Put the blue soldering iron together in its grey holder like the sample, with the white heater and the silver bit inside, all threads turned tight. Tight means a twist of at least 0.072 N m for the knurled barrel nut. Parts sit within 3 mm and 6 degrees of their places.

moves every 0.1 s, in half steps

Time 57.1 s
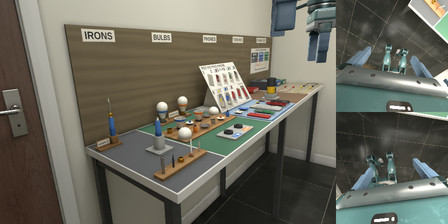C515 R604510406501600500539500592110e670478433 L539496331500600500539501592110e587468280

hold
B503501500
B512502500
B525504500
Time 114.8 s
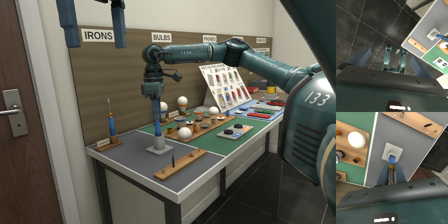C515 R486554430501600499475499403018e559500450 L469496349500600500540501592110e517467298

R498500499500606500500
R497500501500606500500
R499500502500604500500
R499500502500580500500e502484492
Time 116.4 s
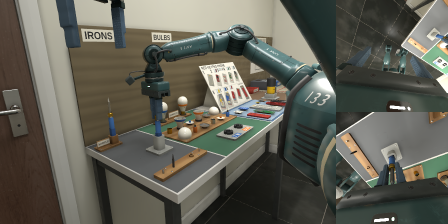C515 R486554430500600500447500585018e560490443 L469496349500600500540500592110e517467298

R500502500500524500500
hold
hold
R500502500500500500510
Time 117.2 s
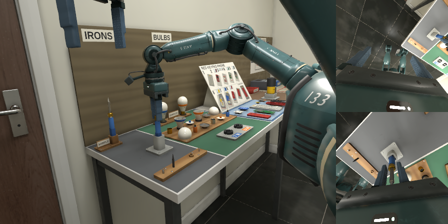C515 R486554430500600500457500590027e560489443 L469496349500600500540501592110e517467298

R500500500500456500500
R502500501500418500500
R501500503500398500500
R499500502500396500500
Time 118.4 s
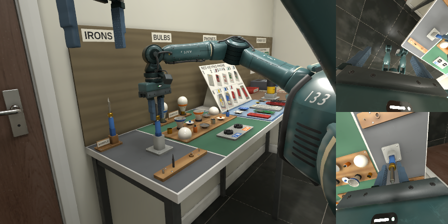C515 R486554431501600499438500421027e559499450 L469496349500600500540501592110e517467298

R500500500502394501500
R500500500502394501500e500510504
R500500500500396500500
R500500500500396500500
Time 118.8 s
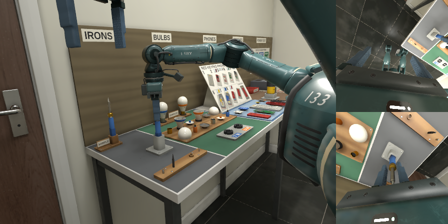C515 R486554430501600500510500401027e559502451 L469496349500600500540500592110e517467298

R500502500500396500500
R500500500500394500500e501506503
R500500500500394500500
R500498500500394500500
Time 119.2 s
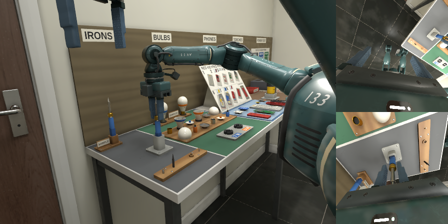C515 R486554430500600500576500435027e559504452 L469496349500600500540500592110e517467298

R500502500500394500500
R499500502500394500500
R500500500500394500500
R500500500500396500500
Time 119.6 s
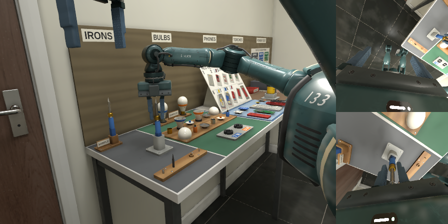C515 R486554431500600500600500498027e558507453 L469496349500600500540501592110e517467298

R500502500500396500500e499506502
R501500503500402500500
R500498500500436500500
R500500500500476500500
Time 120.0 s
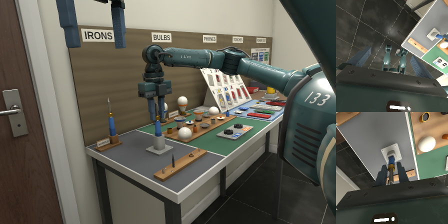C515 R486554431500600500576500566027e558509453 L469496349500600500540501592110e517467298

R500500500500496500500
R500500500500500500473
hold
hold
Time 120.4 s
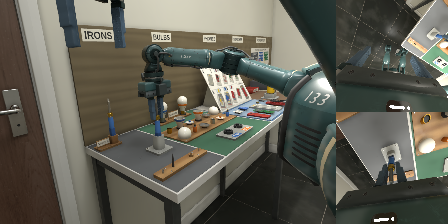C515 R486554431500600500574500567022e558509453 L469496349500600500540501592110e517467298

hold
hold
hold
R500500500500544500500
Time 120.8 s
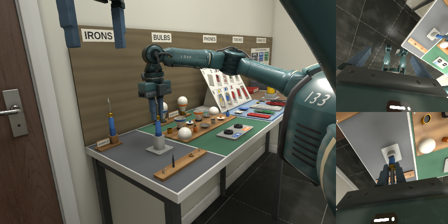C515 R486554431500600500574500567018e558509453 L469496349500600500540501592110e517467298

R500500500500586500500
R500502500500606500500
R500502500500606500500e503486497
R500502500500606500500
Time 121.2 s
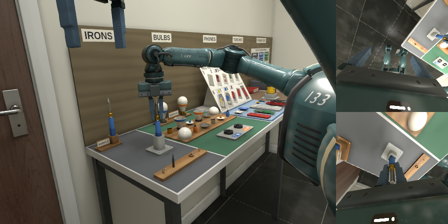C515 R486554431501600500600499504018e558507453 L469496349500600500540501592110e517467298

R500502500500606500500
R498502499500608500500
R498502499499608502500
R498502499501606503500e506484496
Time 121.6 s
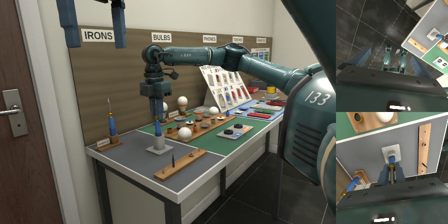C515 R487554430501600499568499427018e558505452 L469496349500600500540501592110e517467298

R498502499500608500500
R499502502500606500500
R499502502500606500500
R499502502500606500500
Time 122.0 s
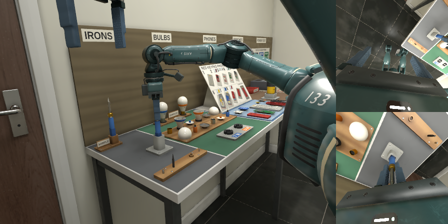C515 R487554430501600499497499400018e559502451 L469496349500600500540500592110e517467298

R497502501502606501500e502482492
R497502501502608501500
R499502502500608500500
R499502502500606500500
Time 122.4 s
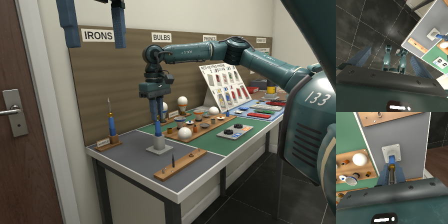C515 R487554430500600499435500424018e560499450 L469496349500600500540500592110e517467298

R499502502501604498500
R499502502501586498500e501484489
R500502500500564500500
R500502500500554500500
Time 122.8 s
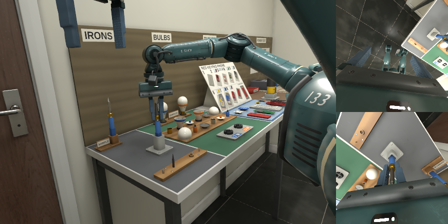C515 R486554430500600500402500481018e560496448 L469496349500600500540500592110e517467298

R500502500500552500500
R499502502500552500500
R499502502500548500500
R500500500500492500500
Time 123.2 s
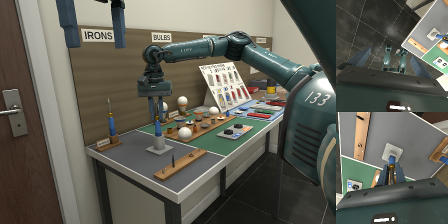C515 R486554430500600500401500513018e560495447 L469496349500600500540500592110e517467298

hold
hold
hold
hold
R499500502500500500518
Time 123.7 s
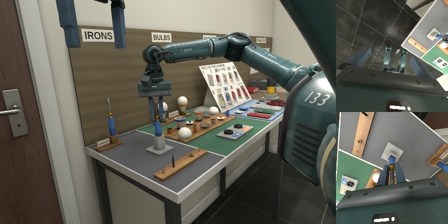C515 R486554430500600499400500501018e560496448 L469496349500600500540500592110e517467298

hold
R500500500
hold
R501496498
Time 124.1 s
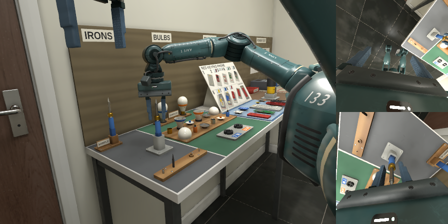C515 R486554430500600499400500501036e560496448 L469496349500600500540501592110e517467298

R500480500
R500460500
R500432500
R503412499
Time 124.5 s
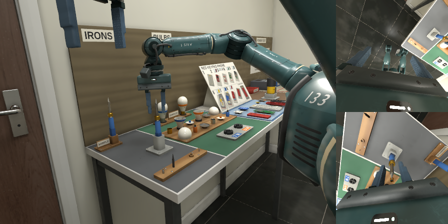C515 R486546430500600499400500501036e560493446 L469496349500600500540501592110e517467298

R507402494
R513404486
R527424475
R538448465
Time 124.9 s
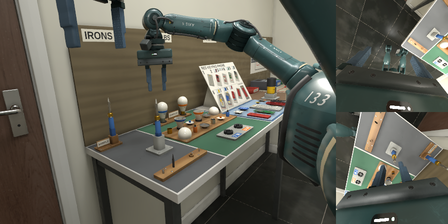C515 R489527427500600499400500501036e562486442 L469496349500600500540501592110e517467298

R536472470
R523488478e519484498
R511498490
hold
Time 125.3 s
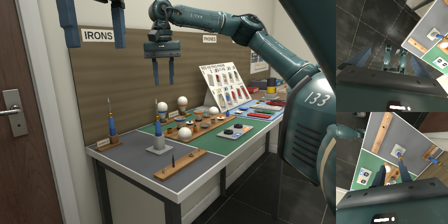C515 R495523423500600500400500501036e566483442 L469496349500600500540500592110e517468298

R500500500
hold
hold
hold
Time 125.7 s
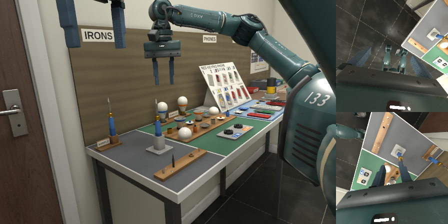C515 R495523423500600499400500501036e566483442 L469496349500600500540501592110e517467298

hold
hold
hold
hold
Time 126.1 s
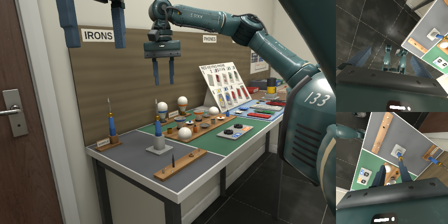C515 R495523423500600499400500501036e566483442 L469496349500600500540501592110e517467298

done
